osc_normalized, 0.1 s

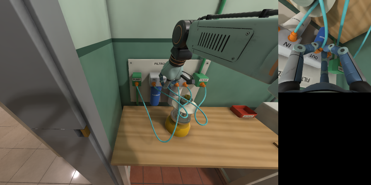R 538 89 273, 35 6 -94, -17 99 0, 8, tips 0 -16 146, 0 3 143, -15 7 146. Base. Camera 111 213 523, 82 3 -57, 4 -100 0

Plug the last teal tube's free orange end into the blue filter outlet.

[0.009, 0.012, -0.018, 0.008, -0.063, -0.067, 1.00, 0.000, 0.000, 0.000, 0.000, 0.000, 0.000, 0.000, 0.000, 0.000, 0.000, 0.000, 0.000]
